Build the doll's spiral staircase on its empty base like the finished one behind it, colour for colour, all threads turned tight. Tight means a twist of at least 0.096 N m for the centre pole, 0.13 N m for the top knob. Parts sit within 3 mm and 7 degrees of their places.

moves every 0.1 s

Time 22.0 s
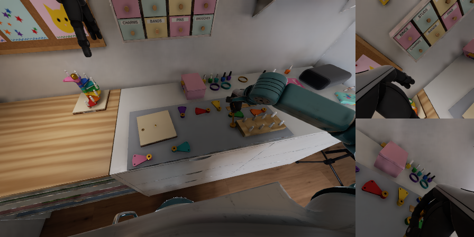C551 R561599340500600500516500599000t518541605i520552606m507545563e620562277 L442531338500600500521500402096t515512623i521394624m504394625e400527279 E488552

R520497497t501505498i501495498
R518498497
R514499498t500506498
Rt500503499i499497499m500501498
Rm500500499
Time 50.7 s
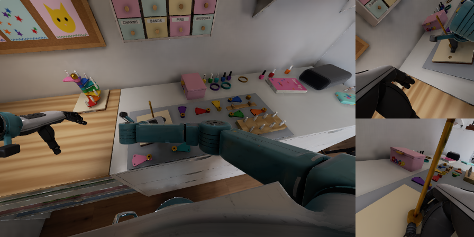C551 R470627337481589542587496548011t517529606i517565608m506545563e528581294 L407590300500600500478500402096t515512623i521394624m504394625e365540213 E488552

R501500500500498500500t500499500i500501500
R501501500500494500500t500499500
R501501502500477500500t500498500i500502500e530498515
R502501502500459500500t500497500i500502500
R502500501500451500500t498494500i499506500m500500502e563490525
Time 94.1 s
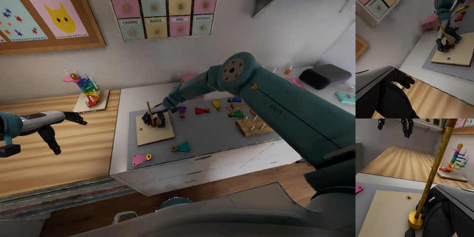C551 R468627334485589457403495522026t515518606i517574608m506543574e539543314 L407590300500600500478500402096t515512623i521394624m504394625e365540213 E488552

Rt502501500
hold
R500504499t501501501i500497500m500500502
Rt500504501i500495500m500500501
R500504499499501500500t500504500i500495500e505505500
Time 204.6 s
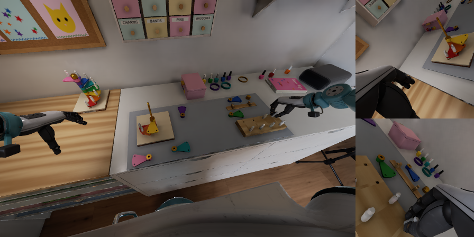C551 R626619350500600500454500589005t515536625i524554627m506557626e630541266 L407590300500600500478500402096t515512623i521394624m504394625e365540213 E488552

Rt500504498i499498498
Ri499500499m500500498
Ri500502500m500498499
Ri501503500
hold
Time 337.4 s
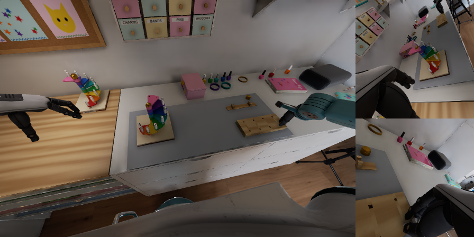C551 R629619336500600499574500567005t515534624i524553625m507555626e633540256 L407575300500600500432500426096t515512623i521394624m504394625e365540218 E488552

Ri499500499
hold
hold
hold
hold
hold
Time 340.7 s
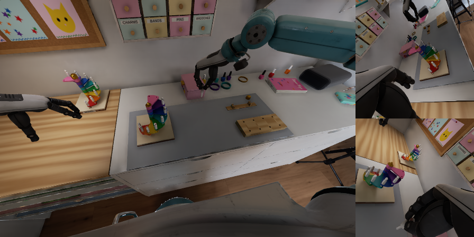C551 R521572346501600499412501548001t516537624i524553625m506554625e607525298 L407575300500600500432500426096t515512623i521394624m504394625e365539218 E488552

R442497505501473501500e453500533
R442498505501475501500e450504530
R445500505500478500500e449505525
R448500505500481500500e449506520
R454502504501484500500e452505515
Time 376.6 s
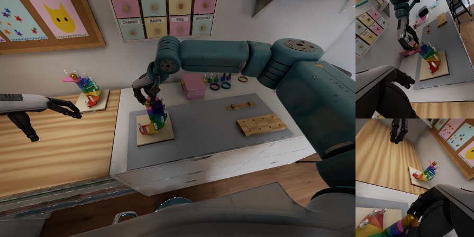C551 R469584335501600500414501551018t514529624i524563625m506562624e563536317 L407575300500600500432500426096t515512623i521394624m504394625e365540218 E488552

R499500499500550500500
R499499499500553500500t504511497
R499499499500556500500
R498500499501557499500e451497494
R498499499501557499500
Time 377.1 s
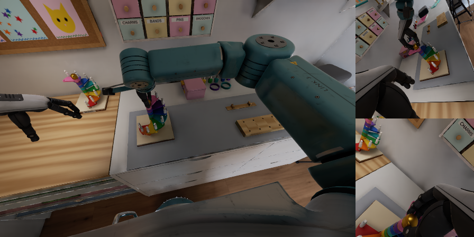C551 R469584335500600499496501600018t514529624i524563625m507562624e546534316 L407575300500600500432500426096t515512623i521394624m504394625e365540218 E488552

R498499499500557499500e446497486
R498500499500557499500
R498499499500557499500e449497479
R498499499500554499500e452494476
R498499500501536499500
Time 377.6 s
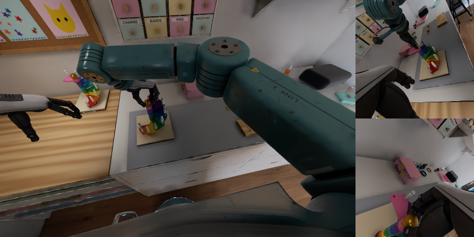C551 R469584335500600499581501558018t514529624i524563625m507562624e521532307 L407575300500600500432500426096t515512623i521394624m504394625e365540218 E488552

hold
R499499500500503500500
Rt505511498m499494498
Rt504509498i499494498m499495498
Rt502503499i500498499m500498499
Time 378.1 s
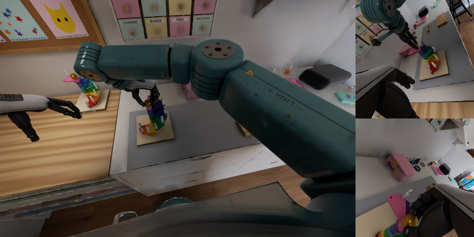C551 R469584335500600500585500553019t514529624i524563625m506562624e518533305 L407575300500600500432500426096t515512623i521394624m504394625e365540218 E488552

R498499500500499500500t500499500i500501500m501501500
Rt500499500i500501500m501502500
R499499500499498500500t500498500i500502500m500502500
R499500500499497499500t500498500i500502500m500502500
R499500500500493499500t500495500i500506500m500506500
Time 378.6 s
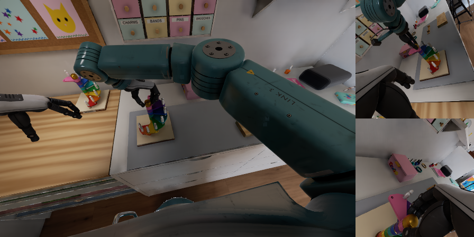C551 R469584335500600500582500557025t514526624i524566625m507565625e518532305 L407575300500600500432500426096t515512623i521394624m504394625e365540218 E488552

R499500500500476500500t501496500i500506500m500508500e518491510
R500499500500457500500m500508500
R502499500500447500500t501498500m500503500
R501500500499444500500e548488517
R500500499499444500500
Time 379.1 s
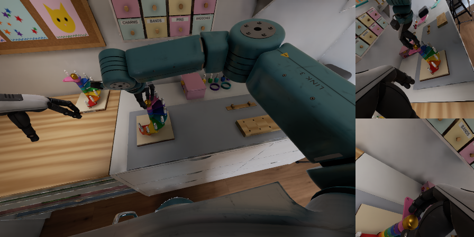C551 R469584335500600500513500599035t515522624i524571625m507573625e535527313 L407575300500600500432500426096t515512623i521394624m504394625e365540218 E488552

R500500499500444500500
R500500499500444500500e550503508
R500500500499444500500
R500500500499448500500e536506502
R500500500499452501500e525501500
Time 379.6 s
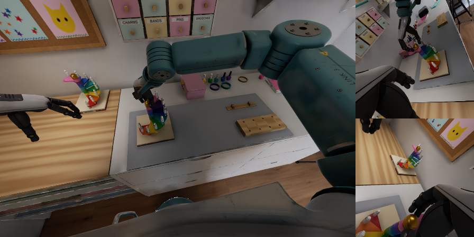C551 R469584335501600500424501564035t515522624i524571625m507573625e559528316 L407575300500600500432500426096t515512623i521394624m504394625e365540218 E488552

R500500501499455501500
R500499501500458501500
R500500501500458500500
R499500501500456500500e486530502
R499501500500453500500e475537500
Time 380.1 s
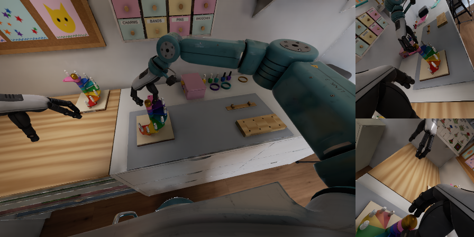C551 R469584335501600500400501490035t515522624i524571625m507573625e561536317 L407575300500600500432500426096t515512623i521394624m504394625e365540218 E488552

R500502500500450500500
R500501500500448500500
R499500499501454500500
R499500499501474500500
hold
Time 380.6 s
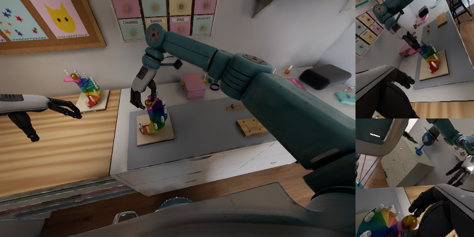C551 R469584335500600500430500429035t515522624i524571625m507572625e541542314 L407576300500600500432500426096t515512623i521394624m504394625e366540218 E488552

hold
hold
Rt500504500i500496500m500496500
hold
R501500500500501500500i500495500m500496500
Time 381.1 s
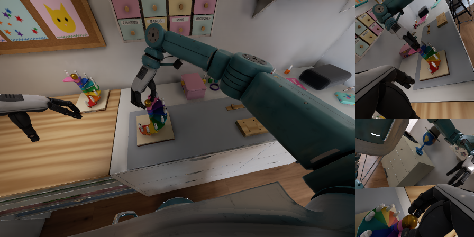C551 R469584335500600501430500429029t515525624i524568625m507569625e540542314 L407575300500600500432500426096t515512623i521394624m504394625e365540218 E488552

Rt500503500i500495500m500496500
R500500500500501500500t500503500i500495500m500496500
R499500500500501500500i500495500m500496500
R500500500500501500500t500498500i500495500m500496500
R500500500500501500500i499500500m500496500
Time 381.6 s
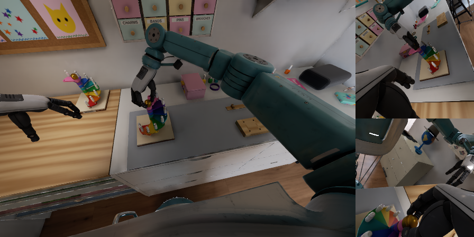C551 R469584335500600500428500430022t515526624i524563626m507564625e541542315 L407575300500600500432500426096t515512623i521394624m504394625e365540218 E488552

R500500500500502500500m500496500
R500500501500507500500i500499499m500501500
R501500501500526500500t501505499i500495499m500499499
R501500501500544500500t501508499i500494499m500498499e547499507
R501500500500550500500t501509499
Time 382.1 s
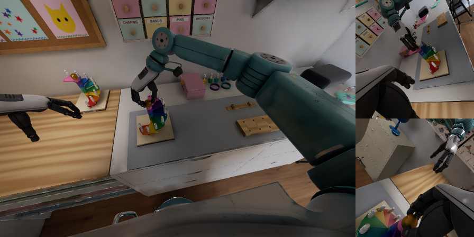C551 R469584335501600501405501468020t515527624i524562626m507562625e552543316 L407575300500600500432500426096t515512623i521394624m504394625e365540218 E488552

R500500500500549501500i499494499m499496499
R500500500500547501500t502509498i498493498m499495498
R500500499500546501500t502510497i498492497
R500500499500546500500t502511497e502489500
R500500499499548500500
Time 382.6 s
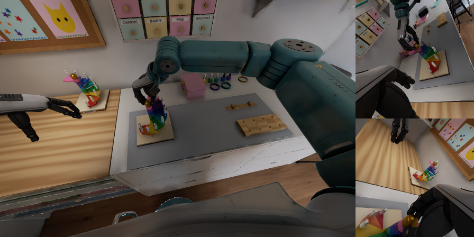C551 R469584335501600500414501551019t514528624i524562625m506562625e563536317 L407575300500600500432500426096t515512623i521394624m504394625e365540218 E488552

R500500499500551500500
R500500499500553500500
R499500499500556500500e458494497
R499500499500557500500
R499500499500557499500
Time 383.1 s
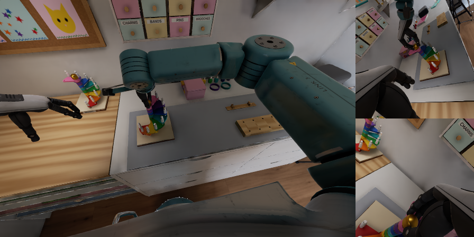C551 R469585336500600500496500600019t514528624i524562625m506562625e546534316 L407576300500600500432500426096t515512623i521394624m504394625e365540218 E488552

R499500499500557499500e449499487
R499500499500557499500e449498483
R499500499500557499500e450497479
R499500498500554499500e453496476
R499499498500536499500
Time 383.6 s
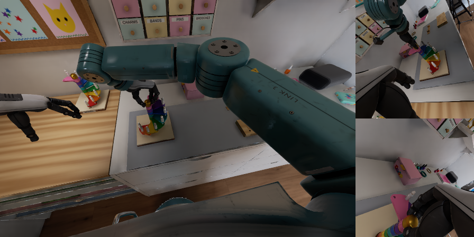C551 R469584335500600500581500559019t513528624i524561625m506562625e521532307 L407575300500600500432500426096t515512623i521394624m504394625e365540218 E488552

R499499499500515500500t505510498
hold
R499499499499500500500
hold
Rt503509498i499494498m500496499
Rt501503499i500498499m500499499
R499500499499499500500t500499500i500501500m500501500
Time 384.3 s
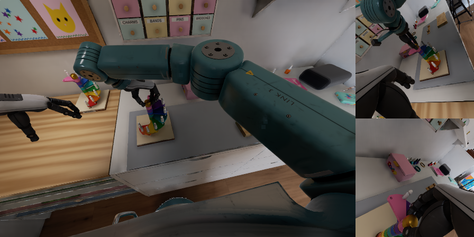C551 R469584335500600500584500554020t514527624i524562625m506562625e518533305 L407575300500600500432500426096t515512623i521394624m504394625e365540218 E488552

Ri500501500m500501500
R499500499499498500500t500498500i500501500m500502500
R499500499499497500500t500497500i500502500m500502500
R499500499499494500500t500495500i500506500m500506500e504496502
R499500500500476500500t501496500i500509500m500508500
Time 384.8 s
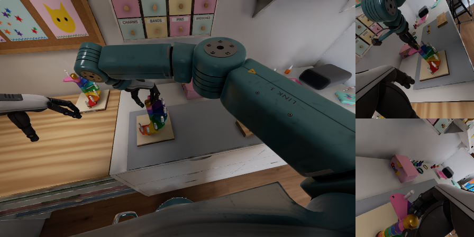C551 R469584335500600500579501561029t514523624i524567625m506567625e519532305 L407575300500600500432500426096t515512623i521394624m504394625e365540218 E488552

R500500500500456500500i500506500m500506500
R502500500500446500500e544485519
R501500500500445500500
R500500499499444500500
R500500499499444500500
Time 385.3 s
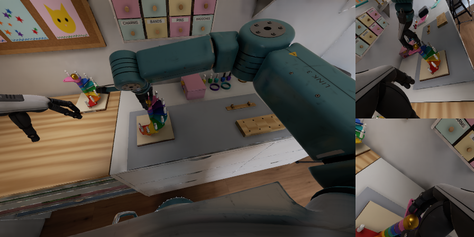C551 R469585335501600500492500600035t515522624i524572625m506572625e541527314 L407576300500600500432500426096t515512623i521394624m504394625e365540218 E488552

R500499500500444500500e549501508
R500500500500444500500
R500500500499448500500e535506502
R500499500499453501500e524502500
R500500500499456501500
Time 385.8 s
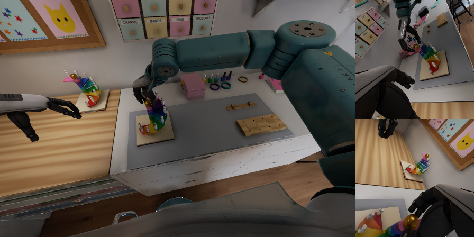C551 R469584335501600500414501551035t515522624i524572625m506572625e561528316 L407575300500600500432500426096t515512623i521394624m504394625e365540218 E488552

R500500501500457501500
R499500502500458500500
R499500501500456500500e487528501
R499500500500453500500e475535500
R500501500500450500500
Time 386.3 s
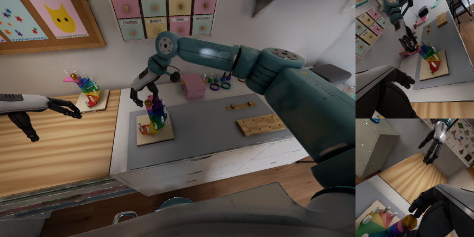C551 R469584335500600500402501481035t515522624i524572625m506572625e558540317 L407575300500600500432500426096t515512623i521394624m504394625e365540218 E488552

R500501500500447500500
R500499499501454500500
R500500498501474500500
hold
hold
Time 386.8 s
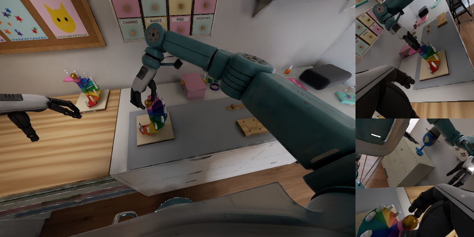C551 R469584335500600500430500428035t515522624i524572625m506572625e540542314 L407575300500600500432500426096t515512623i521394624m504394625e365540218 E488552

R500500501
hold
hold
Rt501504501i500495500m501496501
R499500500500501500500
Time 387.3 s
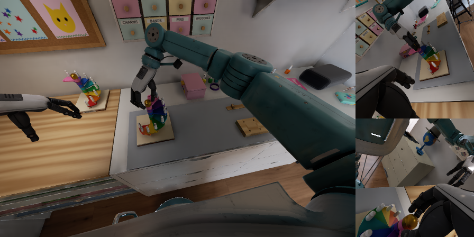C551 R469584335500600501430501429032t515523624i524570626m506570626e540542314 L407575300500600500432500426096t515512623i521394624m504394625e365540218 E488552

Rt500504500i500495500m500495500
R499500500500501500500t500505500i500494500m500494500
Rt500505500i500495500m500494500
R500500500500501500500t500499500i500494500m500494500
Rm500494500
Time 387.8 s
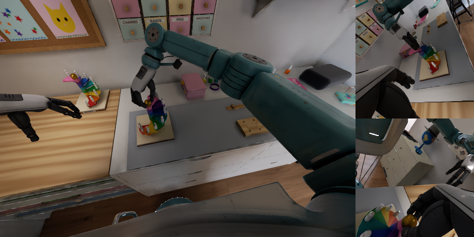C551 R468584335500600501429501430022t515526625i524563626m506562626e540542314 L407575300500600500432500426096t515512623i521394624m504394625e365540218 E488552

R500500500500501500500i500499500m500494500
R500500501500503500500m500496500
R501500501500507500500t500507499i499496499m500498499
R501500501500525500500t501511498i499494498m500497497
R501500501500544500500t501509499i499495499e546499507
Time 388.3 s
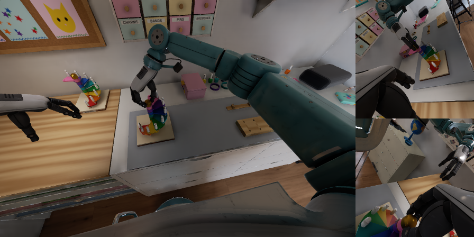C551 R468584335501600501413501451019t515527624i524561626m507560626e546543315 L407575300500600500432500426096t515512623i521394624m504394625e365540218 E488552

R501500500500551500500t501509498i499495499
R501500499500549501500t502509498i499494498m499495498
R500500499500547501500t502510498i499493498
R500500499500546501500t503511497m499493497
R500500499500546501500t503513497i499492498
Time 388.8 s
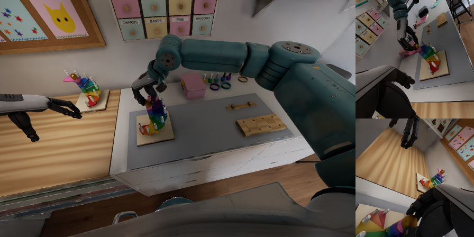C551 R469584335501600500406501535018t514527624i524561626m506560625e562537317 L407575300500600500432500426096t515512623i521394624m504394625e365540218 E488552

R500500498500548500500
R499500498500551500500
R499500498500553500500t504512497i498492497
R499500498500555500500
R498500498500557500500
